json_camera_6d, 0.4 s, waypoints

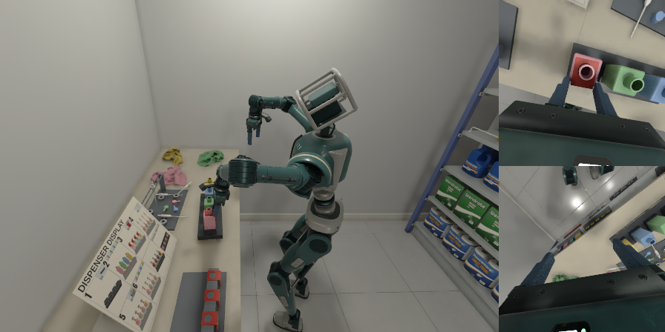R 26 -153 1317, -4 87 50, -39 45 -81, 110. L -160 207 1098, -27 86 44, -16 -49 85, 44. Base. Camera 883, 4 -87 -50
{"right": {"position": [0.026, -0.153, 1.317], "rotation": [0.921, 0.223, -0.319, -0.388, 0.448, -0.806], "gripper": 0.110}, "left": {"position": [-0.160, 0.207, 1.098], "rotation": [-0.950, -0.155, -0.272, -0.164, -0.494, 0.854], "gripper": 0.044}, "base": [0.000, 0.000, 0.000]}

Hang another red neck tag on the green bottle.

{"right": {"position": [0.026, -0.153, 1.317], "rotation": [0.921, 0.223, -0.319, -0.388, 0.448, -0.806], "gripper": 0.110}, "left": {"position": [-0.160, 0.204, 1.097], "rotation": [-0.950, -0.154, -0.272, -0.164, -0.494, 0.854], "gripper": 0.057}, "base": [0.000, 0.000, 0.000]}
